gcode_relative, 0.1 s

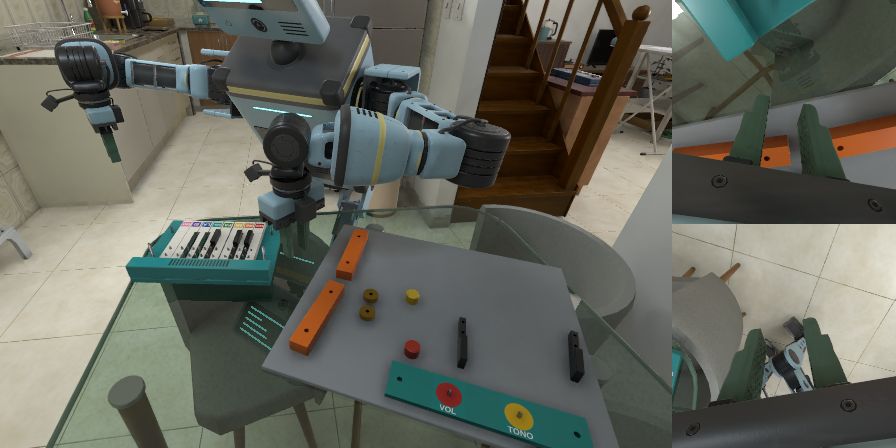R 419 -351 136, -1 0 -100, -47 -88 0, 32. L 490 207 82, -1 1 -100, -94 35 1, 26. Base. Camera 940 481 479, -77 -33 -55, -41 91 2

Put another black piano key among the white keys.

T2 G91 G1 X-0.5 Y18.6 Z0.0 A0.2 B0.0 C4.2 S25.5
